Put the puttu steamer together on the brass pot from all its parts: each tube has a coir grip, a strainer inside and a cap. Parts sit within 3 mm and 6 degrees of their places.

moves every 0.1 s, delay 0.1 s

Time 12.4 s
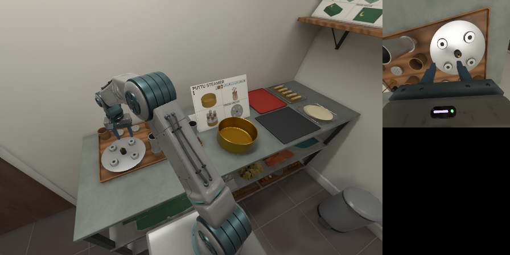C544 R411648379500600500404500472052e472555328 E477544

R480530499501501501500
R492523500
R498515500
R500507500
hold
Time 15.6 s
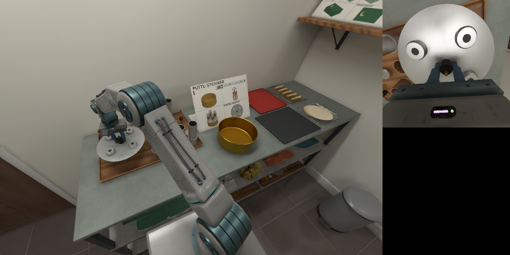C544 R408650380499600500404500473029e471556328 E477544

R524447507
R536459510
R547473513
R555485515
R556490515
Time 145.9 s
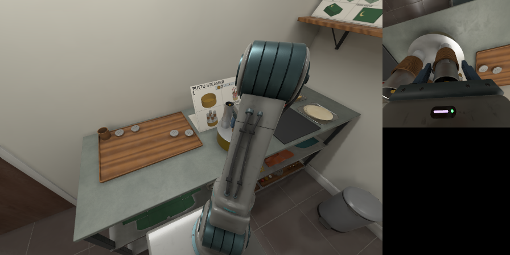C544 R562632390495599513404499473076e534529312 E477544

R498448500
R493447500501500500500
R477459503502499501500
R460477505502497502500
R447496507502496502500
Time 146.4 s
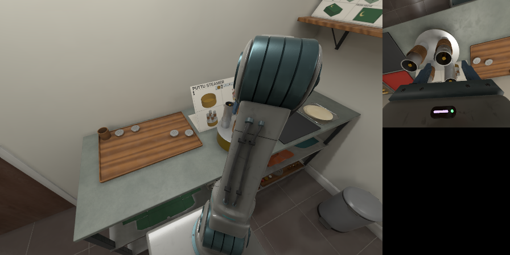C544 R559610391495599515404500473076e530526303 E477544

R443507507503496502500
R442513507503495502500
R442514507503495502500
R442514507503496502500
R442513507503496502500
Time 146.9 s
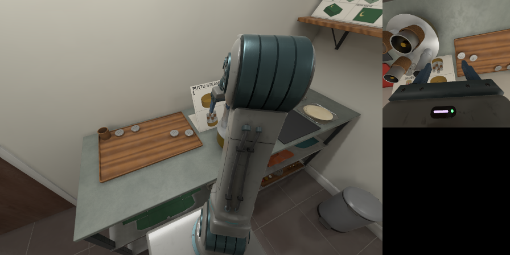C544 R528612394490598519406498465076e524525300 E477544

R443513507503496502500
R442514507503495502503
R442514507504495502500
R442513507504495502500
R443513507503496502500
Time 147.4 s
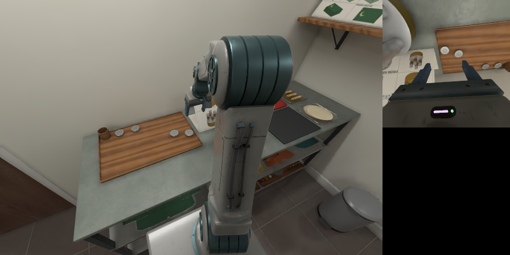C544 R502619397486596523409497458079e520526304 E477544

R443513507503496502500
R442513507503496502500
R442513506503495502500
R442513507503495502500
R442513507504496503503
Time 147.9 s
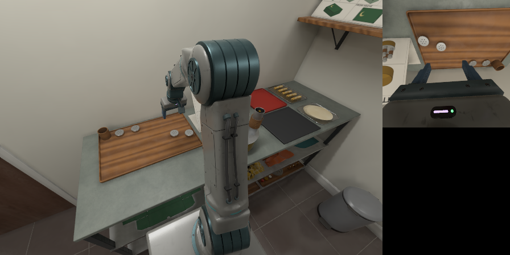C544 R473625401482595526413497452079e512529312 E477544

R442513506504496503500
R442513506503495502500
R442513507503495502500
R442513507503496502500e474518518
R442513507504496502500
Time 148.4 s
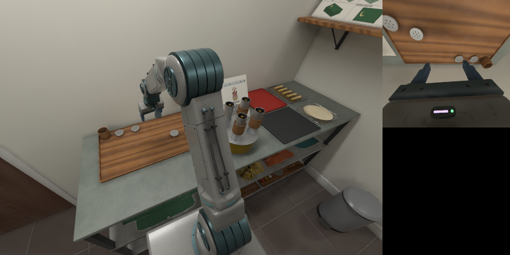C544 R444632404476593530417497445082e500536321 E477544

R442512507504496502500
R442513507504495502500
R442513506503495502500
R442513507503496502500
R442513507503496503500
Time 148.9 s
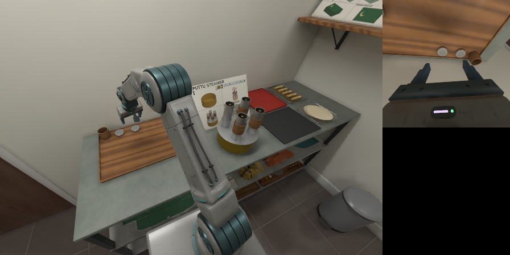C544 R412639408471590533422497438082e481550330 E477544

R442513506504496503500
R442513507504495502500
R442513507504495502500
R442513507503496502500
R444514506503496503500
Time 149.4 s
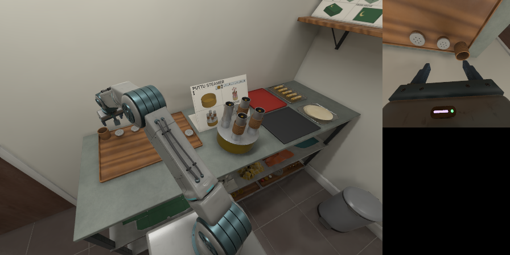C544 R383646411465587535427498432082e464569335 E477544

R448517506503496502500
R461523505503497502500
R475526503502498501500
R489521502
R496514501
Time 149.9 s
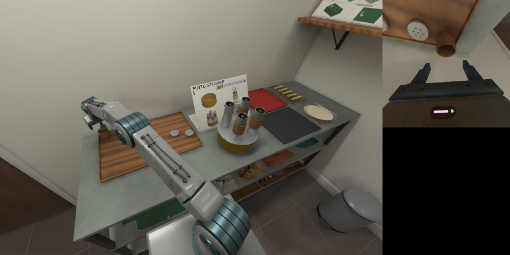C544 R364655413462585537430499429082e454589337 E477544

R500506501
R501503500
hold
hold
hold
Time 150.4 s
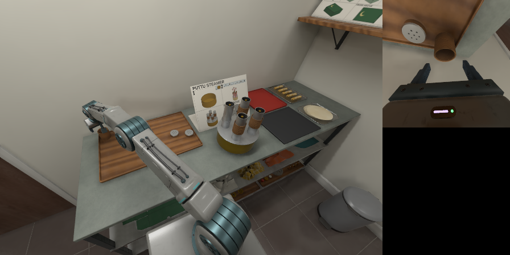C544 R363659413462585537430499429082e453592337 E477544

R501505500
R501512500
R501522500
R501526500
R501523500
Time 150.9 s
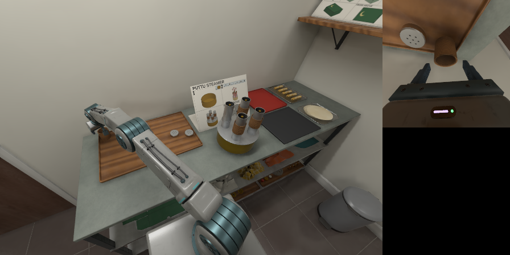C544 R363665413462585537430499429082e453594337 E477544

R500516500
R500507500
hold
hold
R500500501500500500460
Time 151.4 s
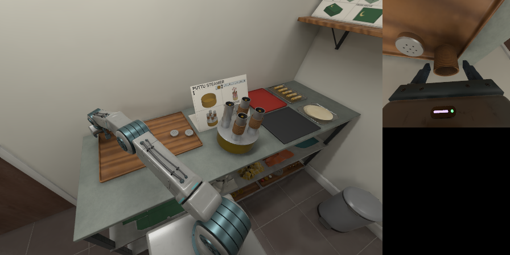C544 R363671413462585537430499429082e452597338 E477544

R500500501500500500460
R500500500500500500460
R501500499500500500490
R500499500500500500490
R501494500500500500490
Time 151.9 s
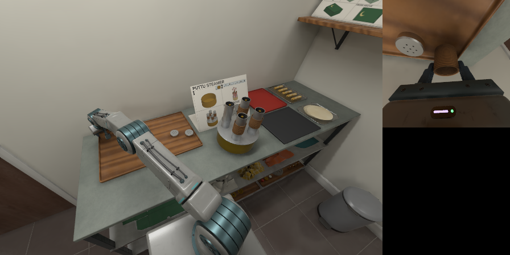C544 R363671413462585537430499429059e452598338 E477544

R502486500
R508473500
R515463500500502500500
R531463501500504500500
R546470501500505500500
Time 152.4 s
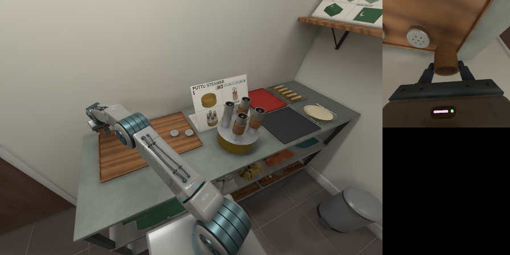C544 R369658413462584538428499430059e456583336 E477544

R556476501500506500500
R557478501499506500500
R557479501499506500500
R557480501499506499500
R557480500500506499500
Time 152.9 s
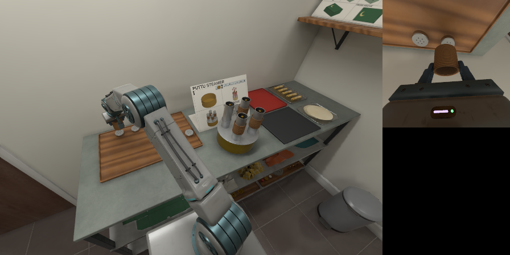C544 R394648414465584541422499437059e469562333 E477544

R556480500500506499500
R556480501500506500500
R556480501499506500500
R556480501499506500500
R556480501499506499500
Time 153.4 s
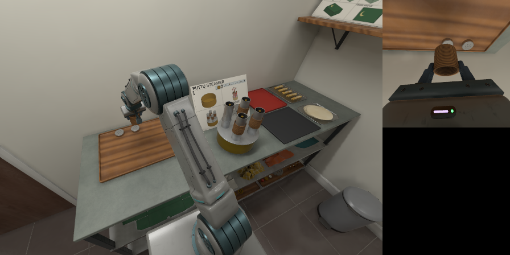C544 R422638414470584544416499445059e485546327 E477544

R557480501500506500500
R557480501500506500500
R556480500500506500500
R555480500499506499500
R556480501499506499500
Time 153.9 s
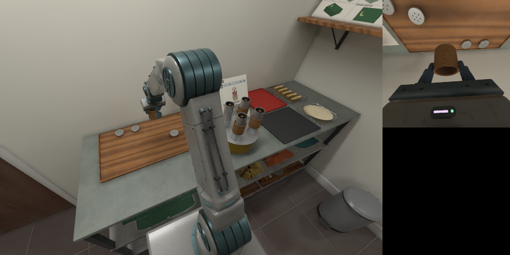C544 R450628414475584547411499454059e501535320 E477544

R557480501500506500500
R557480501500506500500
R556480500500506500500
R556480501500507499500
R556480501500507500500
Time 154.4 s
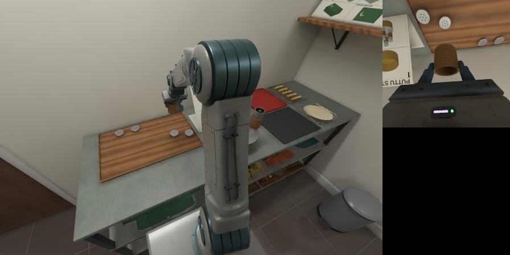C544 R481617415481585550406499465059e516528309 E477544

R556480501500506500500
R556480501500506500500
R556480501499506499500
R555479501499506500500
R556480501500506500500
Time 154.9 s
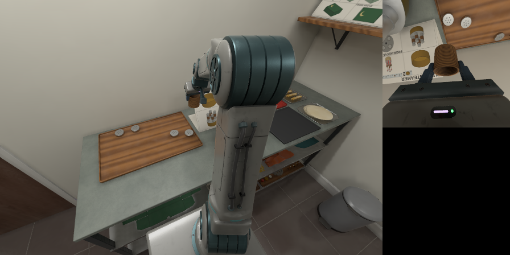C544 R506607415486585551404499474059e521525303 E477544

R557480500500506500500
R556479500500506499500
R556480501500506500500
R555481501500506500500
R553484501500506500500
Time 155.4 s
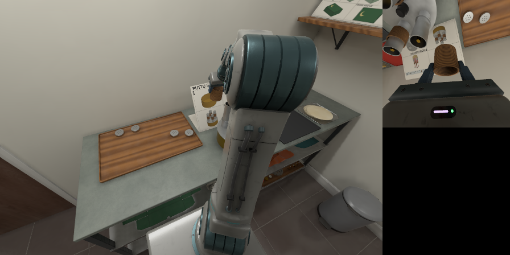C544 R534597415490585552401499484059e526525300 E477544

R544495500500505499500
R534506500500504500500
R519512501
R507511500
R500507500
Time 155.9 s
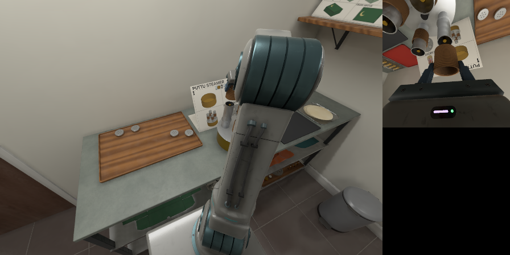C544 R552597416494585553401499490059e530526302 E477544

hold
R500500500
hold
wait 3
R500504500
R500510500
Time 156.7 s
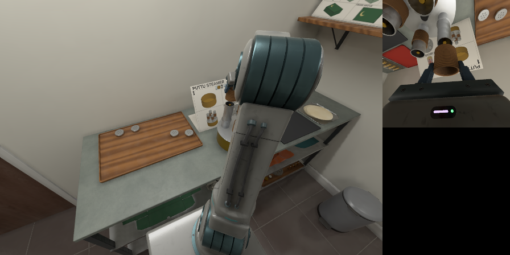C544 R552599416494585553401499490059e530526303 E477544

R500517500
R500520500
R500518500
R500514500
R500510500
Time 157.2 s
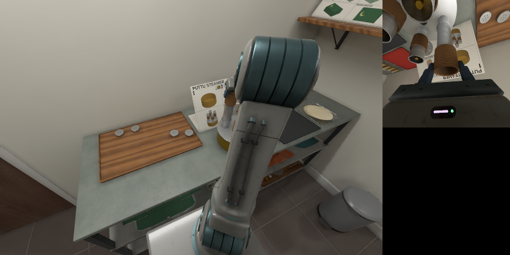C544 R552606416494585553401499490059e531526305 E477544

R500508500
hold
R500502500
hold
hold
R500505500
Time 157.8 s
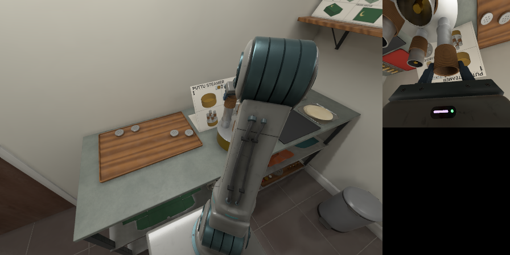C544 R552610416494585553401499490059e532527306 E477544

R500511500
R500522500
R500530500
R500536500
R499538500
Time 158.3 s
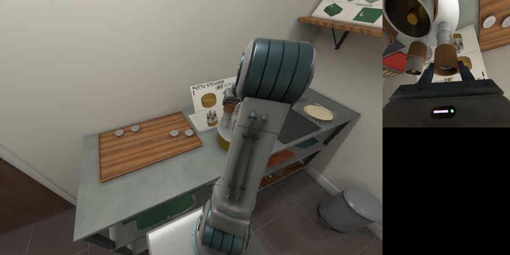C544 R552619416494585553400499490059e533528309 E477544

R500533500e511507513
R500527499e511506510
R500518499e508504507
R500511500500500499517e504503505
R500505500
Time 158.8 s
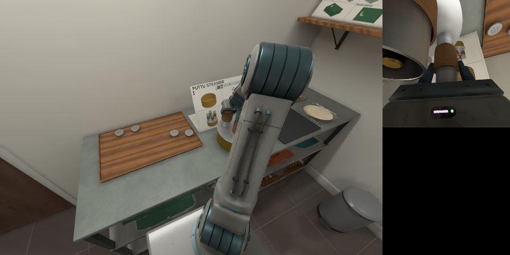C544 R552633416494585553400499490061e537531315 E477544

R500502500500500500500
hold
R500499500
R500494500
R500485500
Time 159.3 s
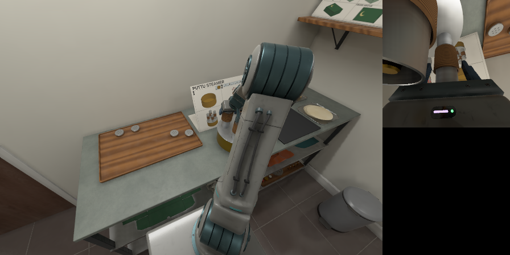C544 R552634416494585553400499490076e538532315 E477544

R500471500
R499458500
R496448500499500500500
R490448500498500500500
R473464501495499499500
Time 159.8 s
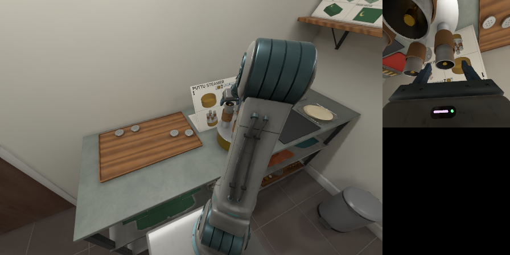C544 R551615416494585552400499490076e533528309 E477544

R456484501491497498500
R445506502489496498500
R446519502489496498500
R450530501490497498500
R453535501490497498503
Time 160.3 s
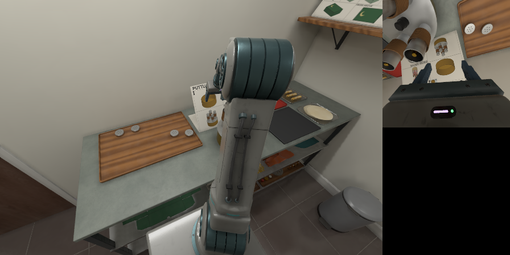C544 R528613416495592538401500485076e526528310 E477544

R454539501491497499500
R455540502491497499500
R456540501491497498500
R455539501491497498500
R455539501492497499500
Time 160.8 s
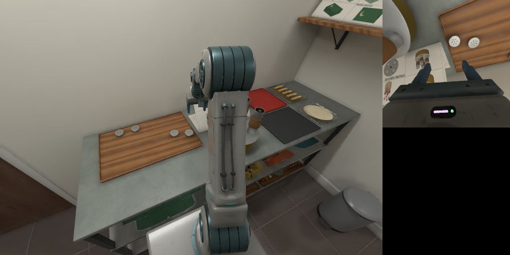C544 R503635417496598521402501480079e516536327 E477544

R456539501492497499500
R456539501491497498500
R456539501491497498500
R458540501492498499500
R463540501493498499500
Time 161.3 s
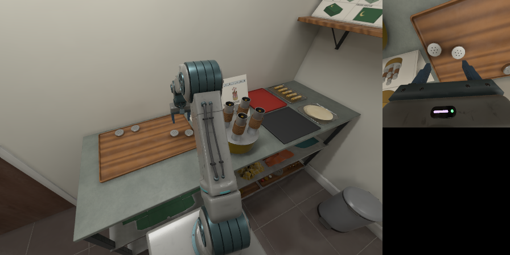C544 R483653417498600507403500475079e507547339 E477544

R473538500495498499500
R483534500497499500500
R494524500
R498515500
R500507500
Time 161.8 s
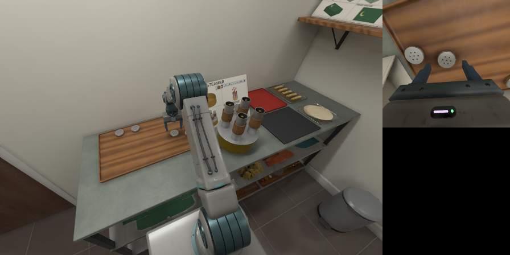C544 R473669417499600500403499474079e499559348 E477544

hold
hold
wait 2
R499504500
R499510500
R499518501
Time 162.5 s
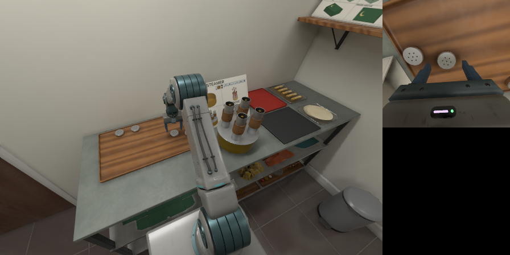C544 R473671417499600501403499474079e499560349 E477544

R500522501
R500520500
R500513500
R500506500
hold
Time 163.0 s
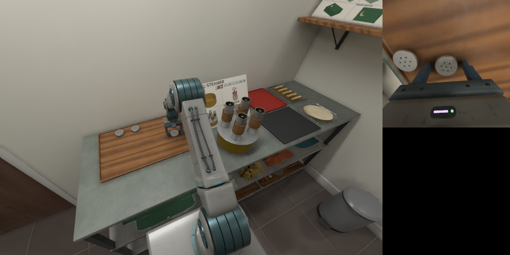C544 R473679417499600501403499474079e498565352 E477544

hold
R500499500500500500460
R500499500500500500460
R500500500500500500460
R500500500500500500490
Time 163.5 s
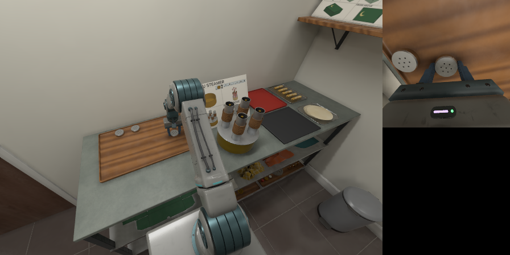C544 R473680418499600501403499474055e498565352 E477544

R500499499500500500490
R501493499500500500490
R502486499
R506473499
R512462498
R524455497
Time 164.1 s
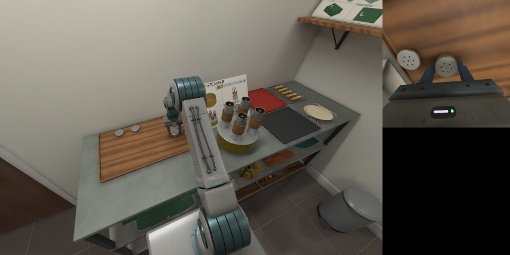C544 R474675417499600501403499474055e499562350 E477544

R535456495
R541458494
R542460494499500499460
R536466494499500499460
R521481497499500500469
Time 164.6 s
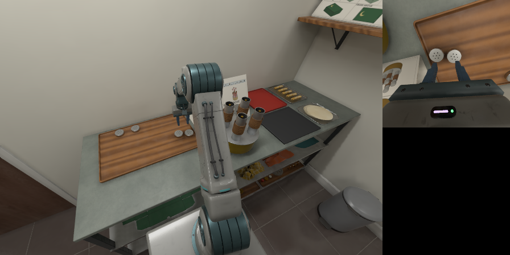C544 R490653415499600501403499474031e509548341 E477544

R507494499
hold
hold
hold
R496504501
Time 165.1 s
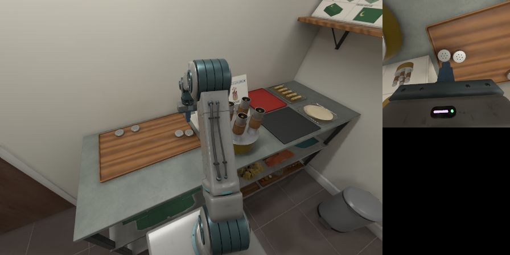C544 R496648414499600500404499474000e512546339 E477544

R491508501
R486512502500498500500
R484513503500496500510
R485513503500490500507
R488511502500485500526
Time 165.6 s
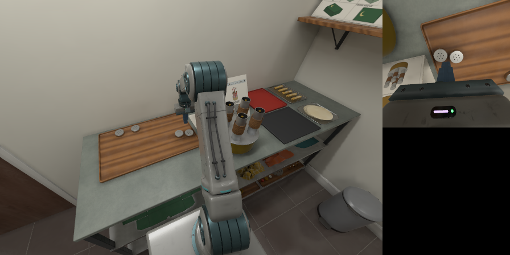C544 R491652415499600500404499471010e510548341 E477544

R490510501500481500500
R491509502500480500540
R490509502500480500530
R491509501500481500517
R492510501500481500500
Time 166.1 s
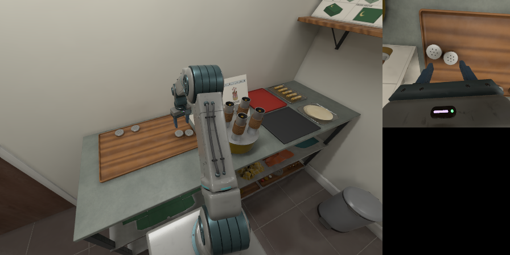C544 R485658416499600499419499441078e509552345 E477544

R494511501500481500500
R494511501500481500500
R495511501500482500500
R494515500500488500500
R495519501
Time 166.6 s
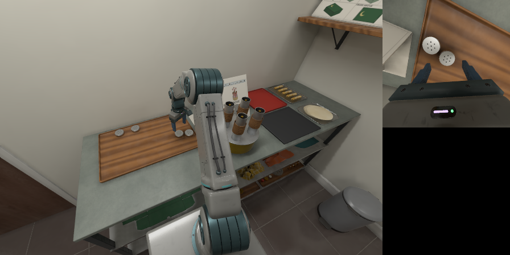C544 R482663416499600499442499419079e509556349 E477544

R496518501
R499513500
hold
R500502500
R500500500
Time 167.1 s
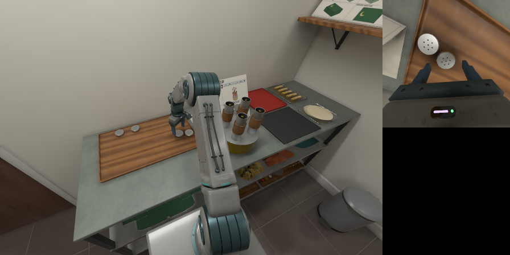C544 R481670416499600499443499418079e508559350 E477544

hold
hold
R500504500
R500510501
R500518501
R500523501
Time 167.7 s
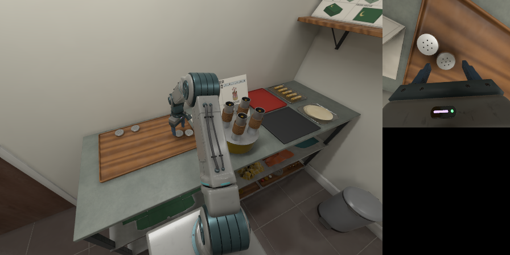C544 R481672417499600499443499418079e508560351 E477544

R500520500
R500514500
R500506500
hold
hold
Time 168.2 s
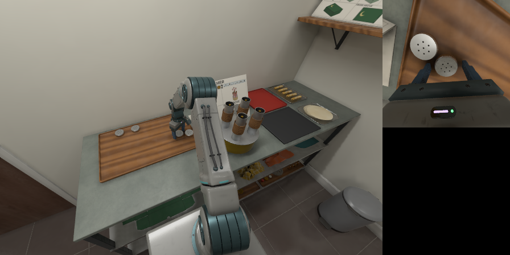C544 R481680417499600499443499418079e507564354 E477544

R500500500500500500460
R500500500500500500460
R500500500500500500460
R500500500500500500490
R500500500500500500490
R500500500500500500490
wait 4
R501493500
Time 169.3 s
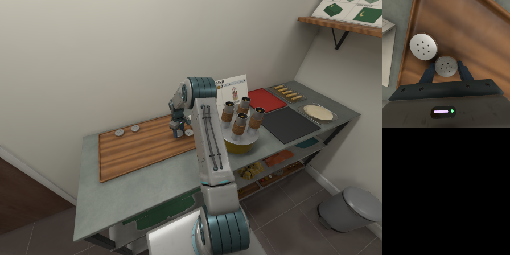C544 R480680417499600499443499418055e507565354 E477544

R502484500
R507470499
R513459498500502500500
R524453496500504500500
R533452494500505500500
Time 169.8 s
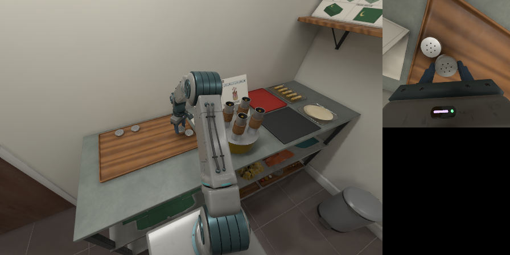C544 R484667416499600500442499419055e510558350 E477544

R540454494500505500500
R542455493500506500500
R542456493500506500500
R542455493499506500500
R541455494499506500500
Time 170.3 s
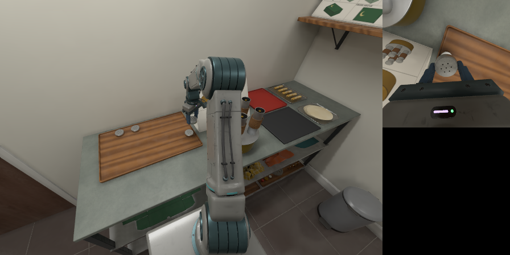C544 R504644413499600500434500424055e520544338 E477544

R541455495499506500500
R541455494500506500500
R542456494500506500500
R543457493500506499500
R545460493500506499500
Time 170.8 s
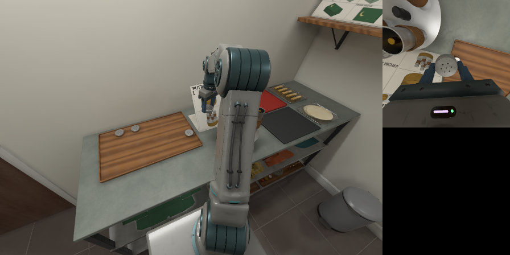C544 R525622410499600500427499432055e527536327 E477544

R549467493500507500500
R554475492499508500500
R558482492499508500500
R559486491500508500500
R559487491500508500500
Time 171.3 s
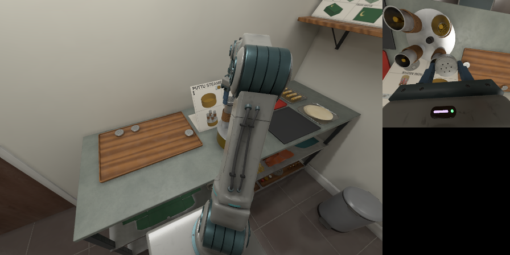C544 R551608406499600500419499441055e534534321 E477544

R559488491500509500500
R558489491500509499500
R556491491500508499500
R547499493500507499500
R536510495500505500500
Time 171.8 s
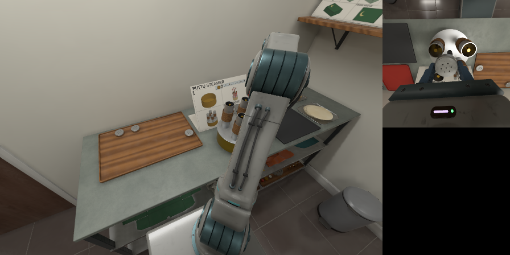C544 R582603401499600500411499455055e544536322 E477544

R520515498
R507513499500501500500
R500507500
hold
hold
